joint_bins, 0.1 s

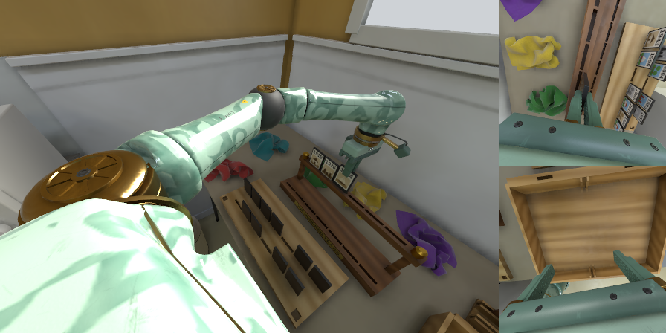R joints 101 80 -107 127 -126 96 18, 352 -355 981, 1 0 -100, 1 -100 0, 110. L joints 95 23 -94 60 125 -104 149, 601 187 1013, -1 -1 -100, -98 18 1, 7. Torso joints 364. Base. Camera 108 66 1406, 45 58 -68, 79 -61 0

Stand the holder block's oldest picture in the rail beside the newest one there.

128 128 128 128 128 128 128 254 127 124 128 121 126 128 123 0 128 128 128 128
